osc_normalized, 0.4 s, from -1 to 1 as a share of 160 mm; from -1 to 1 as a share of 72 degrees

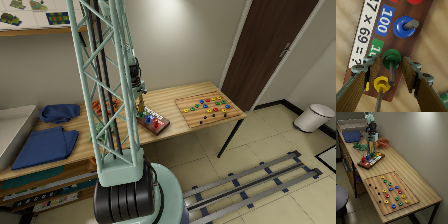R -50 -568 84, 0 0 -100, 71 70 0, 50. Base. Head -108 44. Camera -45 132 727, -22 -69 -69, -95 31 0

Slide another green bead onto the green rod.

[0.000, -0.001, 0.092, 0.000, 0.000, 0.000, 0.38, 0.000, 0.000, 0.000, 0.000, 0.000]
